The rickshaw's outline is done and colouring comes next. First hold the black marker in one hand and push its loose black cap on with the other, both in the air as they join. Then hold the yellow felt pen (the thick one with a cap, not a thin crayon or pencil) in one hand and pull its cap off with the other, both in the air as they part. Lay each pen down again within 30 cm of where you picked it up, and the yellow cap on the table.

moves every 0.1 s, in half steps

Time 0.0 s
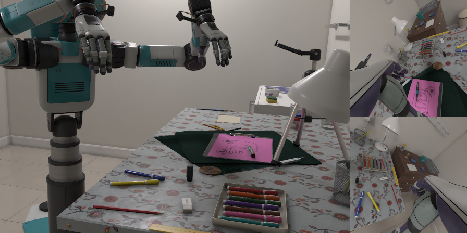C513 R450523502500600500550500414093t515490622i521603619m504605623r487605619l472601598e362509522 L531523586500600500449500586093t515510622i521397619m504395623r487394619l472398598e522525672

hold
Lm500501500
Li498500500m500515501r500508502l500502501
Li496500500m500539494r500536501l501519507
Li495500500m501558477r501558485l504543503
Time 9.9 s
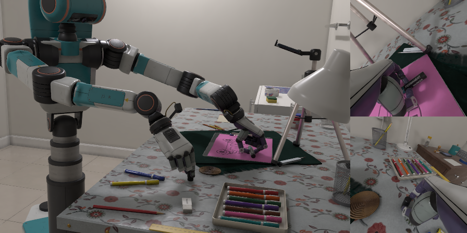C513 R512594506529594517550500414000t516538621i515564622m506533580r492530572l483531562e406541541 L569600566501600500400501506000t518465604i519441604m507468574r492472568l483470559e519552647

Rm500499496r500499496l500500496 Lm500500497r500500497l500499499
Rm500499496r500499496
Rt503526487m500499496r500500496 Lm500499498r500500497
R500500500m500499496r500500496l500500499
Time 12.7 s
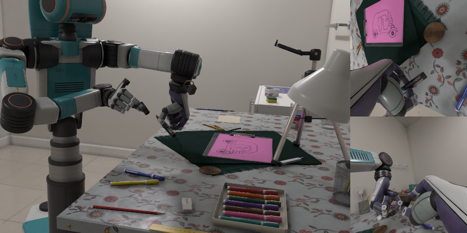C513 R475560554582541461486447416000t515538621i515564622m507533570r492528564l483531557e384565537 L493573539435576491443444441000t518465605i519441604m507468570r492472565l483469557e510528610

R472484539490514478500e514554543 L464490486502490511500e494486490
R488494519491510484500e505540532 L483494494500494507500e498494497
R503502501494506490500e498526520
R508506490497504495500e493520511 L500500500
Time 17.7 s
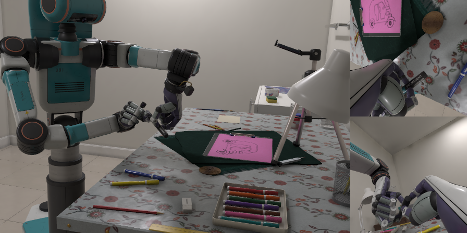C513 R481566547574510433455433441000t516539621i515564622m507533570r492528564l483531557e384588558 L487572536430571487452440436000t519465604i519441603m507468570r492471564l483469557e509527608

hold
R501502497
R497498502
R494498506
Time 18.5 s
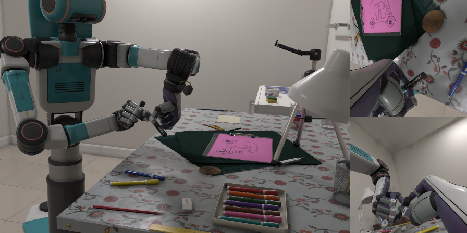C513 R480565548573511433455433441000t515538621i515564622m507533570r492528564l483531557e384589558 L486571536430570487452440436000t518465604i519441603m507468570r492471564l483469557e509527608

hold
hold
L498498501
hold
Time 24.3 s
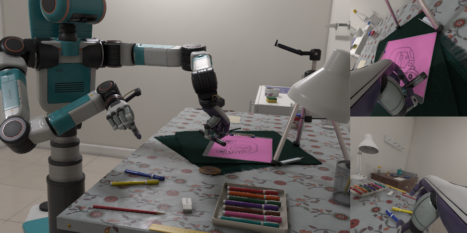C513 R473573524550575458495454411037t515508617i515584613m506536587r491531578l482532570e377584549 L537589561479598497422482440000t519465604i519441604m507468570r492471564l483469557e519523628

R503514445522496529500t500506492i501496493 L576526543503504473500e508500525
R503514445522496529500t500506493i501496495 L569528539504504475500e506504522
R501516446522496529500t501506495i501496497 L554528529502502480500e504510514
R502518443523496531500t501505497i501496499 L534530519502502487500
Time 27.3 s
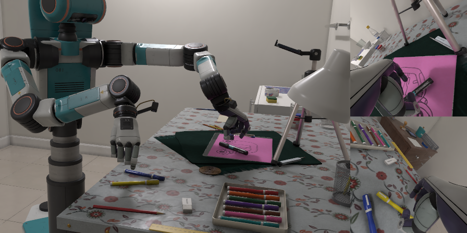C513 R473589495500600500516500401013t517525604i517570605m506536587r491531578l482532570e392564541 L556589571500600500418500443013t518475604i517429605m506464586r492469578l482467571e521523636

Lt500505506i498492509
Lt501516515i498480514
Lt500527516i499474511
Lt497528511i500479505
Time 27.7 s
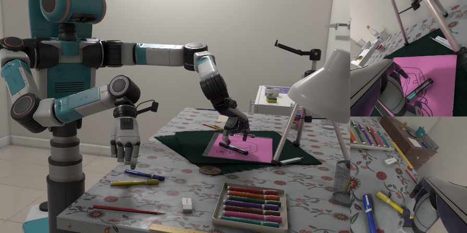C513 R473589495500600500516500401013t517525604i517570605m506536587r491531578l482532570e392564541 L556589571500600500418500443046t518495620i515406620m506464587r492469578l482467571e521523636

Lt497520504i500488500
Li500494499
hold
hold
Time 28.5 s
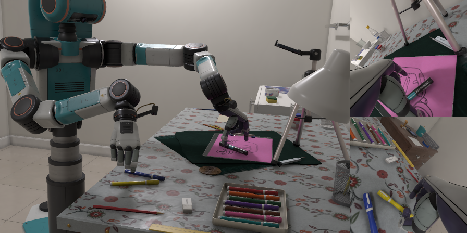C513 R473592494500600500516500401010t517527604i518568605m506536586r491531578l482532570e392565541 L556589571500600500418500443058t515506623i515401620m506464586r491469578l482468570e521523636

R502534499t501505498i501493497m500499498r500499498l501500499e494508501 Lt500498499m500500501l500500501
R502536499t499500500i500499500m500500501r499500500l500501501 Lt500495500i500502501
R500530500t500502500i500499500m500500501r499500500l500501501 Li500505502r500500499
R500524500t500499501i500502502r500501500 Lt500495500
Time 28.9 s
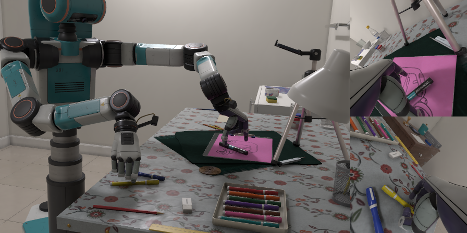C513 R473599494500600500517500401007t517529604i518566604m506536586r491531578l482532570e391567542 L556589571500600500418500443053t515502622i515404621m506464587r491469579l482468571e521523636

R500516500i500501501 Li500505501
R500510500 Lt500497500i500505501
Lt500496500
Li500501500
Lt500497500i500501500
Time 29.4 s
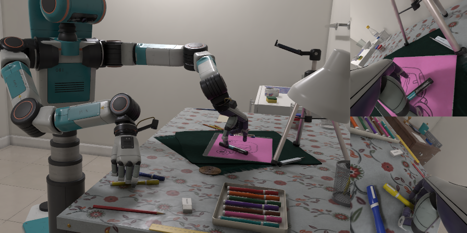C513 R474601494500600500517500401007t518529604i518566605m506536587r491532578l482532570e391568543 L556589571500600500418500443044t515496622i515409622m506464587r491469578l482468570e521523636

Lt500497500
R498500501 Lt499500500i500505501
R498504501 Lt500499500i500502501
R498506501
R500508500
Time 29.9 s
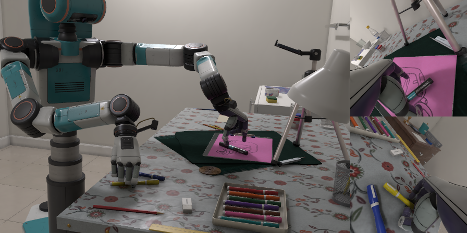C513 R473602494500600500517500401007t518529604i518566605m506536587r491532578l482532570e391568543 L556589571500600500418500443041t515494622i515412622m506464587r491469578l482468570e521523636

R501510502
R499498503
Ri499501501
R500498500
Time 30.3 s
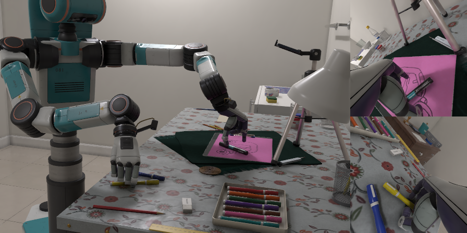C513 R473602494500600500517500401007t518529604i518566605m506536587r491532578l482532570e390568543 L556589570500600500418500443041t515494622i516411622m506464587r491469578l482468570e521523635

hold
hold
hold
Rt500503500i500498500
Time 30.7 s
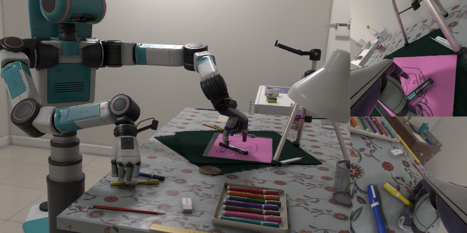C513 R474602494500600500517500401007t518529604i518566605m506536587r491532578l482532570e391568543 L556589571500600500418500443041t515494622i516411622m506464587r491469578l482468570e521523636

Rt500505500i501495499
R498500501
Ri501495499
Rt500502500i501496499
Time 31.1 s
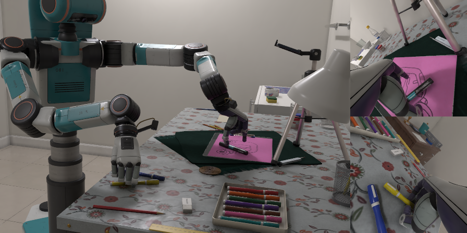C513 R474602494500600500517500401000t518534604i519561604m506536587r491532578l482532570e391568543 L556589571500600500418500443041t515494622i516411622m506464587r491469578l482468570e521523636

Ri500496499
Rt500502500i500496499
Rt500503500i500498500
Rt500503498i500497499m500500499r500499499l501500499
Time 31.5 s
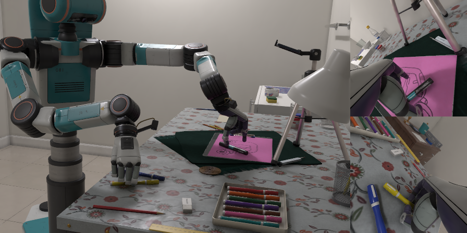C513 R474602494500600500517500401000t518535604i519558604m506536587r491532578l482532570e391568543 L556589571500600500418500443041t515494622i516411622m506464587r491469578l482468570e521523636

Rt501509494i502491494m500499496r500499496l501499496
Rt502514491i503486490m500498496l502499496
Rm500498496r500499496l502499496
Rt502515491i503486491m500498496r500499496l502500496
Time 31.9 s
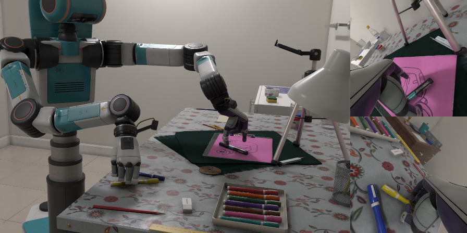C513 R473602494500600500517500401000t518537603i520556602m506535583r491531575l483531567e391568543 L556589571500600500418500443041t515494622i516411622m506464587r491469578l482468570e521523636

Rt502516491m500499496r500499496l501499496
Rm500499496r500499496l501499496
Rm500499496r500499496l500499496
Rm500499496r500499496
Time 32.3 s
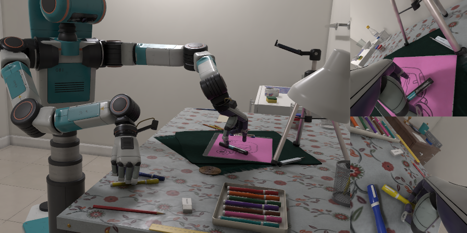C513 R474602494500600500517500401000t517538604i519556603m506533578r492530571l484530561e391568543 L556589571500600500418500443041t515494622i516411622m506464587r491469578l482468570e521523636

R500498500m500499496r500499496l500500498 L497498499i500503501
R498490501m500499496r500499496l501501498 L493494495497504502500t500497500
R497478502 L487490489493508504500i500505501
R493462504501498497500t502515490m500500497r500500496l500501499 L480486482488512507500i499504501
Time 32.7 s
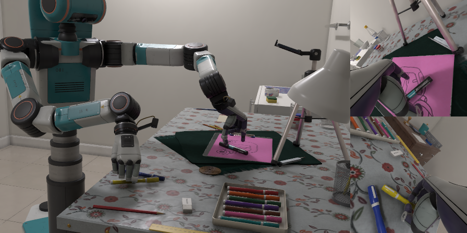C513 R474600495500600500517500401000t517538604i519556603m507532573r492528567l484531558e391568543 L554588570498600497416497445038t515492622i516414623m506464587r491469578l482468570e522522637

R487446510502496492500 L470482473483516510500t499495500i499506500
R481428518505496488500 L463478468479522512500t500493500
R473418525507494484500m500501498r500500497 L460476468479524515500t500491500i500503500
R468412533508490479500e450490469 L462474467477524516500t500493500i500504500
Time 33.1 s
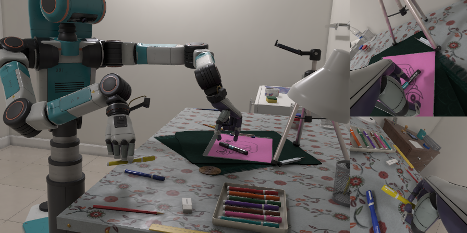C513 R471588497507600502520501402000t517538604i519556603m507532571r492528565l483531557e385568540 L548585563489598486411484458029t515487622i515420623m506464587r491469578l482468570e522521642

R463416536509490476500e443486466 L462474467476522514500t500499499i500508500m500500499r500500499l501500500
R466424534508492479500 L460476468478522513500t500505500i500501500
R475438529507492484500 L460476468479524515500t500503500i500501500
R483458519506494490500 L462478467477524516500t500497500i500503500
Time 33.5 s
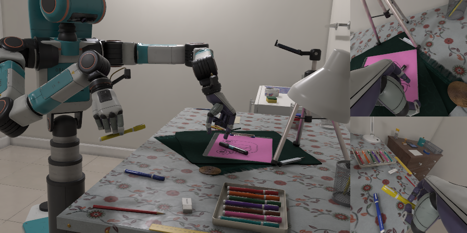C513 R464569506524597509527502404000t517538604i519556603m507533570r492528564l483531556e376566535 L537578555473592472408467481027t515486622i515424623m506464586r491469578l482468570e523521646

R490476511503498494500 L461476465476524514500t500492500i500505500m500500501e501496518
R494488506 L461476465476522514500t500495500
L461476465476522514500t500496500
L463478464477524516500t500496500
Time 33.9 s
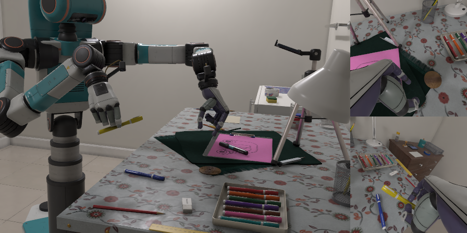C513 R462566507527596510528502404000t517538604i519556603m507533570r492528564l483531556e375567535 L529574547459584464410456501018t515480622i515429623m506464587r491469578l482468570e523521648

L463478464479524515500t501494499i501508499m500500498r500500498l501500499
L461478465478524513500t500500499i499500500m500500499r500500499l500500501
L460478463476524514500t500499500i500498500
L463476464476522514500m500500501
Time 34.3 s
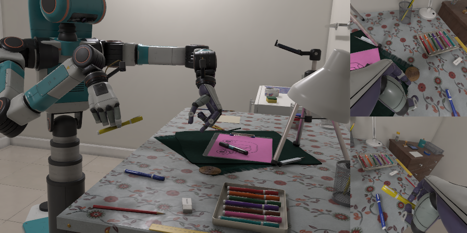C513 R462566507527596510528502404000t517538604i519556603m507533570r492528564l483531556e375567535 L520569539443572460418449525013t515476621i515432623m506464586r491469578l482468570e523524648

L463478464477522516500
R500500500 L460478463477524516500
L460478463476524514500e498510485
L462478462478522513500
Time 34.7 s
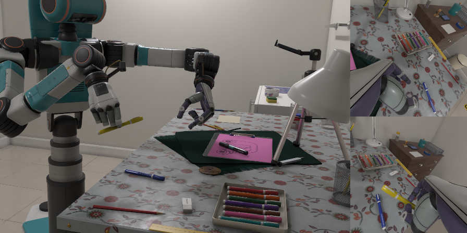C513 R463566507527596510528502404000t517538604i519556603m507533570r492528564l483531556e375566535 L510563531428557460430446548014t515475622i515429623m506464587r491469578l481468570e523527645

L462478462478522513500
L460478463476524514500t500501500
Rt503516489i503487491 L459478461476524514500
L459478461479522515500
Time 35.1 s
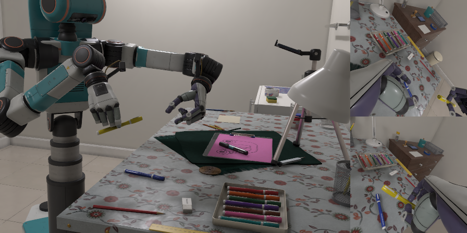C513 R462566507527596510528502404000t517538604i519556603m507533570r492528564l483531556e375567535 L500557522415540466449451570014t515476622i515429623m506464587r491469578l481468570e522532638

R500500500 L458484464480520514500
R501498502 L457490470484516509500
L455498475490510506500
R500498500 L457504481493504504500
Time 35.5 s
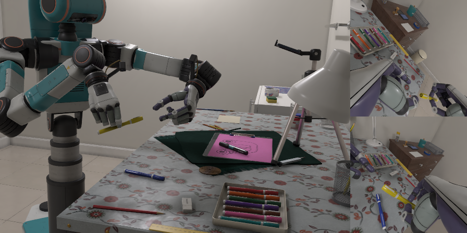C513 R463566507527596510528502404000t518538604i519556603m507533570r492528564l483531556e375566535 L491555516409531473461455581015t515476622i515429623m506464587r491469578l481468570e519537631

L462508487497502502500
L473506493e499496494
L484502496
hold
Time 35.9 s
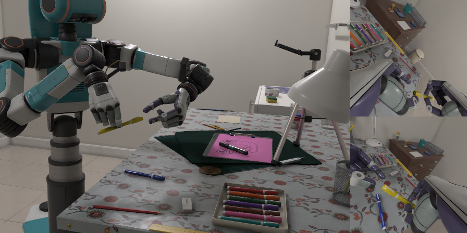C513 R463566507527596510528502404000t518538604i519556603m507533570r492528564l483531556e375566535 L484556513408529474463456582015t515476622i515429623m506464587r491469578l481468570e518538629

L498500501
L498500501
hold
L498500501t500497500i500501500
L493502504498496501500l501499500
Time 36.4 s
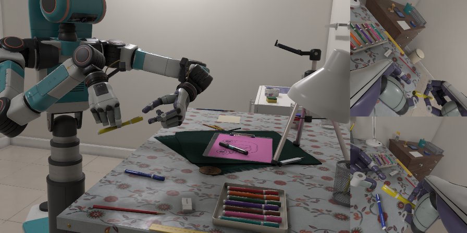C513 R463566507527596510528502404000t518538604i519556603m507533570r492528564l483531556e375566535 L484557513408529473463457582013t515475622i516429623m506464587r491468578l481468570e518538629

L487504505497492499500t500493498i500506499m500501497r500501497l501500498
L477506504497492499500t500499500i500501500m500499500r500501500l501499500
L472506500498492501500t500501500i500501500m500499500r500500501
L473506497t500498500i500501500m500500501r500500501l501500501
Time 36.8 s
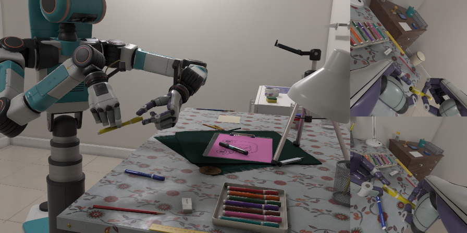C513 R463566507527596510528502404000t518538604i519556603m507533570r492528564l483531556e375566535 L479558513410528468458458580010t515472621i516432623m506463586r491469578l482468570e519538631

L479506496t500501500i500498500m500500501l500500501
L485504495t500499500i500501500
L489502497t500498500i500501500m500500499r500500499
Lt501492498i501508499m500501496r500501497l501500498
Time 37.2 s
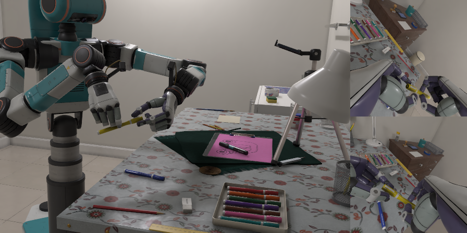C513 R463566507527596510528502404000t518538604i519556603m507533570r492528564l483531556e375566535 L476559513410528467458458580007t516471621i516433623m506464586r491469578l481468570e519538630

Lt499501500i499498500m499500500r500500499l501500501
Lt499501501i499499500m500500501
Lt499500501i499499500r500499501
Li500501500
Lt500496500
Lt500496500i500501500
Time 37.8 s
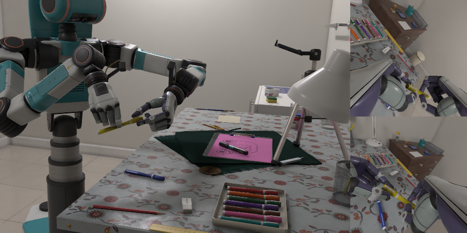C513 R463566507527596510528502404000t518538604i519556603m507533570r492528564l483531556e375566535 L476559513410528467458458580003t515467622i515434623m506464586r491468579l482468571e519538630

hold
Lt500497500i500502500
Lt500497500
Li500502500
Lt500497500i501504499
Lt500501500i500501500
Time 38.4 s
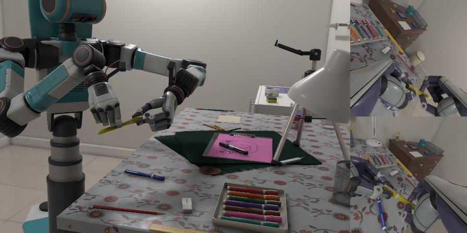C513 R463566507527596510528502404000t518538604i519556603m507533570r492528564l483531556e375566535 L476559513410528467458458580000t515463622i516437622m506464586r491468579l482468571e519538630

Lt500496498i500504499r500501498l500500499
Lt501492496i501509498m500502496r500501496l501500497
Lt501489495i502512497l502501496
Lm500502496r500501496l502501496
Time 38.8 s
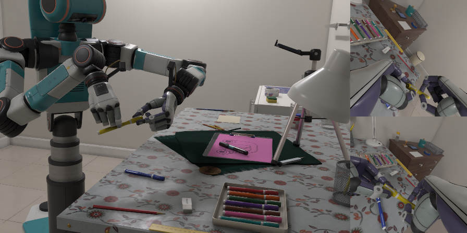C513 R463566507527596510528502404000t518538604i519556603m507533570r492528564l483531556e375566535 L476559513410528467458458580000t515462621i516438622m506465583r491469576l483469567e519538630

Lm500502496r500501496l502501496
Lt501490496i502511497m500502496r500501496l501501496
L500498500m500501496r500501496l501501496
Ri503487492 Lt501489496m500501496r500501496l501500496
Li501511497m500501496r500501496
